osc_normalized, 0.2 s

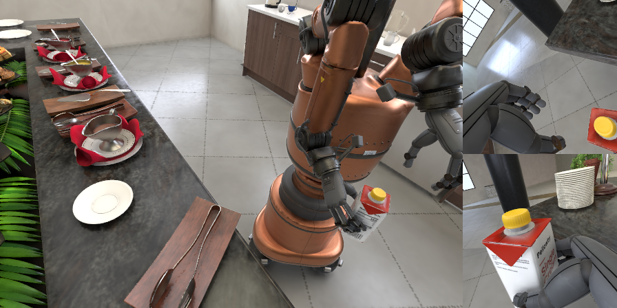R 503 -88 121, 35 79 -51, 91 -41 -2, 51, tips 12 8 104, 18 71 106, 3 71 105, -11 71 103. L 510 -40 273, 0 0 -100, -88 -48 0, 45, tips 13 -11 105, 18 -68 106, 3 -68 105, -10 -69 102. Camera 860 -376 564, -76 -3 -65, -10 99 6

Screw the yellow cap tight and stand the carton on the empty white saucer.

[0.072, 0.192, -0.018, 0.002, 0.002, 0.158, 0.11, 0.000, 0.000, 0.000, 0.000, 0.000, 0.000, 0.000, 0.000, 0.000, 0.000, 0.000, 0.000, 0.042, -0.005, -0.093, 0.000, 0.002, 0.131, -0.13, 0.000, 0.000, 0.000, 0.000, 0.000, 0.000, 0.000, 0.000, 0.000, 0.000, 0.000, 0.000]
